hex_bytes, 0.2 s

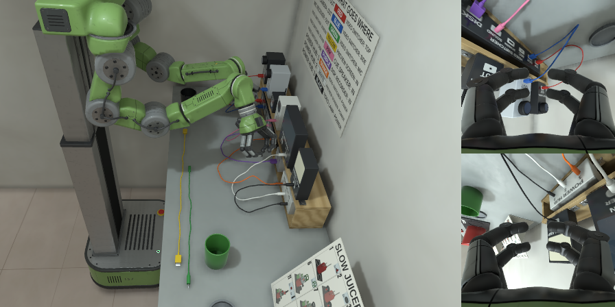R 185 837 908, 40 77 -51, 78 1 63, 26, tips 19 -21 130, 18 21 131, -18 21 131, -18 -21 130. L 148 878 1360, 32 77 56, -87 0 49, 26, tips 18 21 130, 18 -21 130, -18 -21 130, -18 21 130. Base. Camera 1070, 6 68 73, 100 -9 0

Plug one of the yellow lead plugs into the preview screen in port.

80380F802800800800CA78008008008008008008008008008008008007FA7FB80F800800800CC18008008008008008008008008008008008007DD7E37FF
